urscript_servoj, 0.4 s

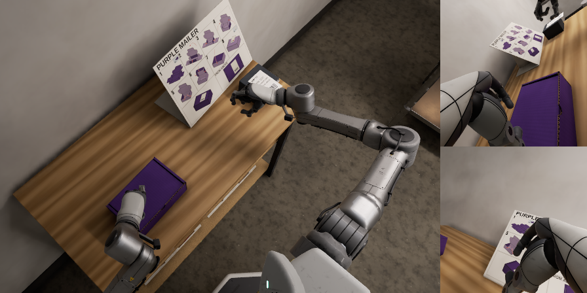R joints -6 78 -16 97 -6 23 94, 576 -466 150, 41 52 -75, 81 17 56, 17, tips 16 27 122, 17 74 123, 7 47 80, -10 44 71. L joints 47 42 -57 129 29 -64 35, 572 11 146, 27 -12 -96, -58 77 -26, 21, tips 15 -24 122, 17 -76 124, 7 -47 80, -11 -43 71. Torso joints 782. Base. Camera 170 115 1303, 27 -33 -90, -74 -67 2
servoj([-0.1134, 1.3594, -0.2779, 1.6929, -0.1068, 0.3976, 1.6488]) # right
rq_move(214) # right
set_thumb([0.016, 0.027, 0.122]) # right
set_index([0.017, 0.074, 0.123]) # right
set_middle([0.007, 0.047, 0.080]) # right
set_ring([-0.010, 0.044, 0.071]) # right
servoj([0.8168, 0.7394, -0.9962, 2.2589, 0.5093, -1.1168, 0.6190]) # left
rq_move(203) # left
set_thumb([0.015, -0.024, 0.122]) # left
set_index([0.017, -0.076, 0.124]) # left
set_middle([0.007, -0.047, 0.080]) # left
set_ring([-0.011, -0.043, 0.071]) # left
set_torso([0.782])
set_base([0.000, 0.000, 0.0000])

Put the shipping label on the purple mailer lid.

servoj([-0.2386, 1.1549, -0.0606, 1.4584, -0.0380, 0.6925, 1.3998]) # right
set_thumb([0.015, 0.027, 0.122]) # right
set_middle([0.007, 0.047, 0.079]) # right
servoj([1.0031, 0.7878, -1.0301, 2.0803, 0.9613, -0.9657, 0.3030]) # left
set_thumb([0.016, -0.024, 0.122]) # left
set_middle([0.007, -0.047, 0.079]) # left
set_base([0.000, 0.000, -0.0004])
